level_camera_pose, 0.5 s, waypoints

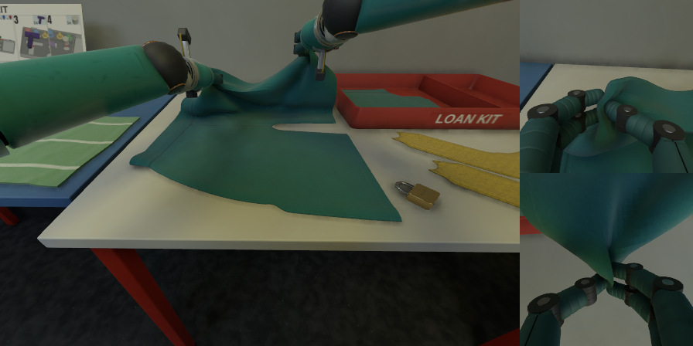R 126 76 591, 2 33 94, -100 0 2, 0, tips 0 -6 142, 12 8 145, -12 7 144. L -139 147 576, 4 31 95, 100 -1 -4, 0, tips 0 5 141, 12 -10 145, -12 -10 145. Base. Head 0 38. Camera 1056, 0 62 79, 100 0 0
R532519398502533594400500502000t500500500i500500500m500500500 L465537394504531595600499496000t500500500i500500500m500500500 B500500500 E500500

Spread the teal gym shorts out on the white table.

R532526388502538593400500502000t500523485i500479489m500481490 L465541387504531595600499496000t500477486i500522489m500522489
